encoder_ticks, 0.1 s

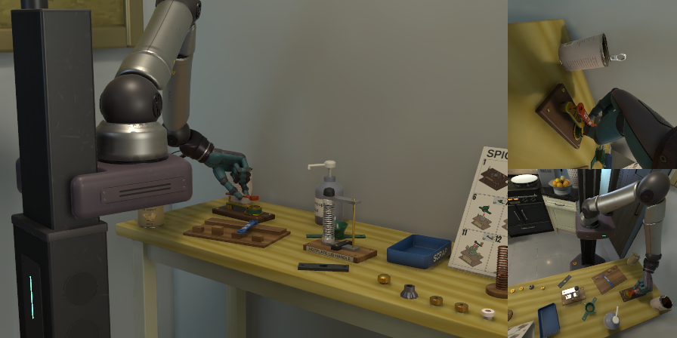R joints -39 57 11 97 89 -59 -83, 510 239 833, 16 -61 -78, 98 17 7, 4, tips 15 32 124, 16 57 126, 7 45 64, -10 42 57, -22 42 52. Torso joints 702. Base. Camera -663 -1308 1281, 60 77 -19, 79 -62 0
1608,2700,2174,3147,3058,1375,1103,4,15,32,124,16,57,126,7,45,64,-10,42,57,-22,42,52,702,0,0,2048

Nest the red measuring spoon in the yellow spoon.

1622,2695,2178,3153,3048,1402,1109,0,16,40,122,17,48,123,7,44,65,-10,42,58,-21,41,53,702,0,0,2048
